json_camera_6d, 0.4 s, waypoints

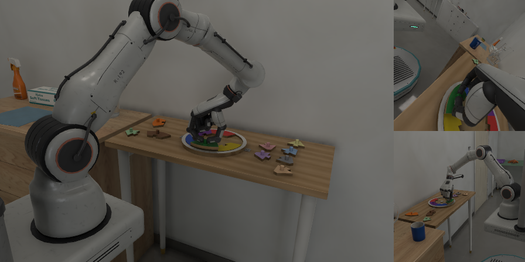R 30 43 1128, -3 93 36, -95 -14 27, 0, tips 25 50 154, 26 79 156, 10 64 89, -14 61 79, -31 60 72. Base. Camera 469, 2 -94 -35
{"arm": {"position": [0.030, 0.043, 1.128], "rotation": [-0.297, 0.330, -0.896, -0.954, -0.135, 0.266], "gripper": 0.000, "thumb": [0.025, 0.050, 0.154], "index": [0.026, 0.079, 0.156], "middle": [0.010, 0.064, 0.089], "ring": [-0.014, 0.061, 0.079], "little": [-0.031, 0.060, 0.072]}, "base": [0.000, 0.000, 0.000]}

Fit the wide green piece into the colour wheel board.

{"arm": {"position": [0.029, 0.046, 1.131], "rotation": [-0.313, 0.325, -0.892, -0.949, -0.149, 0.279], "gripper": 0.001, "thumb": [0.025, 0.056, 0.151], "index": [0.028, 0.073, 0.152], "middle": [0.010, 0.064, 0.089], "ring": [-0.014, 0.061, 0.080], "little": [-0.031, 0.060, 0.072]}, "base": [0.000, 0.000, 0.000]}
